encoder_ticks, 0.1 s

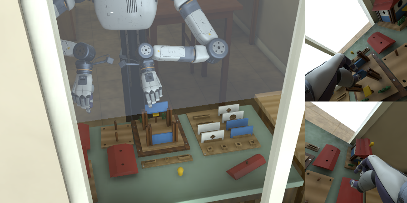R joints 68 38 -87 111 34 -77 78, 548 -108 200, 0 0 -100, 100 0 0, 11, tips 15 28 125, 15 65 125, 6 43 74, -10 40 66, -21 39 59. L joints 35 36 -70 124 4 -100 81, 440 126 143, 5 8 -100, -97 -23 -6, 0, tips 18 -40 123, 17 -58 125, 6 -44 75, -10 -40 66, -21 -39 59. Torso joints 831. Base. Camera 1729 257 1066, -81 -8 -57, -6 100 -4
2824,2486,1063,3309,2439,1174,2935,11,15,28,125,15,65,125,6,43,74,-10,40,66,-21,39,59,2444,2452,1252,3464,2090,905,2969,0,18,-40,123,17,-58,125,6,-44,75,-10,-40,66,-21,-39,59,831,0,0,2048

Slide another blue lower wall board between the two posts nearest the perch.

2824,2486,1063,3309,2439,1174,2935,11,15,28,125,15,65,125,6,43,73,-10,40,66,-21,39,59,2425,2455,1229,3426,2063,951,2987,0,18,-45,122,18,-53,123,6,-44,75,-10,-40,67,-21,-39,59,831,0,0,2048
